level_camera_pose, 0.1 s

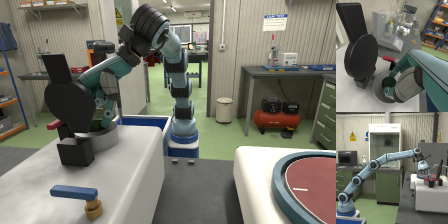R -180 176 433, -6 93 -37, -99 0 16, 17, tips 18 32 148, 19 78 149, 8 54 75, -12 51 67, -26 50 61. Camera 434, -1 35 94, 100 4 0
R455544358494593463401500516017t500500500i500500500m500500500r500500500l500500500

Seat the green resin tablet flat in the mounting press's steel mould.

R455544358494593463401500516015t500499500i500501500m500499501r500499500l501500500
